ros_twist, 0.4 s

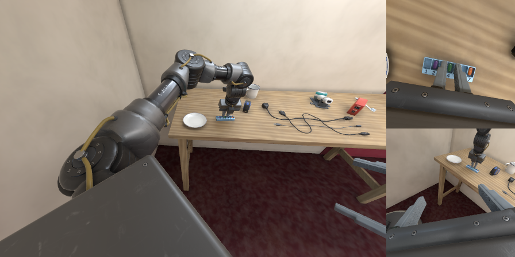R 448 -68 215, 6 92 -38, 93 9 36, 110. L 672 418 28, 21 27 -94, 77 -63 0, 16. Camera 105 63 495, 49 56 -67, 76 -66 0

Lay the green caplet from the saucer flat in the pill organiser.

right_twist: {linear: {x: 0.000, y: 0.000, z: 0.000}, angular: {x: 0.00, y: 0.00, z: 0.00}}
right_gripper: {position: 0.110}
left_twist: {linear: {x: -0.003, y: 0.000, z: 0.027}, angular: {x: 0.00, y: 0.00, z: 0.00}}
left_gripper: {position: 0.050}
